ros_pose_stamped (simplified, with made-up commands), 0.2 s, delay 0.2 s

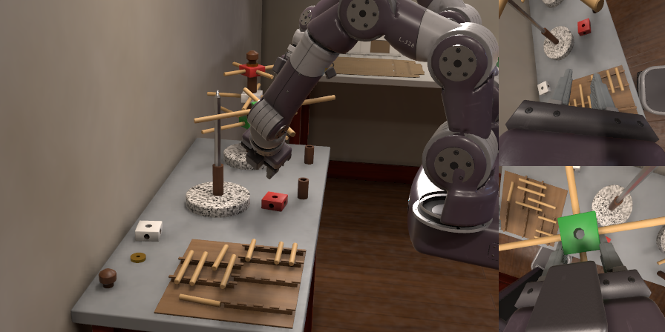R 534 -183 302, 32 29 -90, 67 -74 0, 57. L 470 33 240, 30 -64 -70, -87 11 -47, 34. Base. Camera -26 1217 763, 38 -84 -38, -91 -41 1
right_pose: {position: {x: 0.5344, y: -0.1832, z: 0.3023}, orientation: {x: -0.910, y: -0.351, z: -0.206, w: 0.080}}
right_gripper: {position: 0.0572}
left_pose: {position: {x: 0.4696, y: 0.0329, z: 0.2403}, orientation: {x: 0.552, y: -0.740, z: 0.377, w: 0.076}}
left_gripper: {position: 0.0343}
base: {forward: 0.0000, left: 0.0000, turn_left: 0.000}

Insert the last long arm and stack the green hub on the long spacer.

right_pose: {position: {x: 0.6415, y: -0.2031, z: 0.3531}, orientation: {x: -0.961, y: -0.122, z: -0.246, w: 0.026}}
right_gripper: {position: 0.0472}
left_pose: {position: {x: 0.4703, y: 0.0329, z: 0.2400}, orientation: {x: 0.552, y: -0.740, z: 0.377, w: 0.076}}
